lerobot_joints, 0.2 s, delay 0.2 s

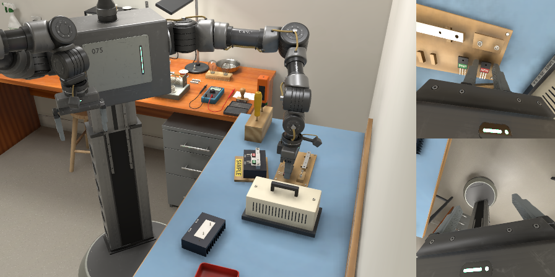R joints 118 29 -86 142 -80 28 -153, 346 -173 308, 0 0 -100, 0 -100 0, 110. L joints 93 59 -124 97 -59 -2 -9, 460 475 28, 0 0 -100, 70 -72 0, 31. Torso joints 805. Base. Camera 1478 -300 941, -77 36 -52, 42 91 -1
{"right_j1.pos": 117.8, "right_j2.pos": 28.8, "right_j3.pos": -85.8, "right_j4.pos": 142.3, "right_j5.pos": -80.3, "right_j6.pos": 28.4, "right_j7.pos": -153.1, "right_grip.pos": 100, "left_j1.pos": 93.4, "left_j2.pos": 59.5, "left_j3.pos": -124.1, "left_j4.pos": 96.7, "left_j5.pos": -58.9, "left_j6.pos": -1.5, "left_j7.pos": -9.5, "left_grip.pos": 28, "t1.pos": 804.7, "forward.pos": 0.0, "left.pos": 0.0, "turn_left.pos": 0.0}

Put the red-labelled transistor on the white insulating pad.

{"right_j1.pos": 117.8, "right_j2.pos": 28.8, "right_j3.pos": -85.8, "right_j4.pos": 142.3, "right_j5.pos": -80.3, "right_j6.pos": 28.4, "right_j7.pos": -153.1, "right_grip.pos": 100, "left_j1.pos": 93.4, "left_j2.pos": 59.7, "left_j3.pos": -124.0, "left_j4.pos": 97.2, "left_j5.pos": -58.7, "left_j6.pos": -2.1, "left_j7.pos": -9.4, "left_grip.pos": 13, "t1.pos": 804.7, "forward.pos": 0.1, "left.pos": 0.0, "turn_left.pos": 0.0}
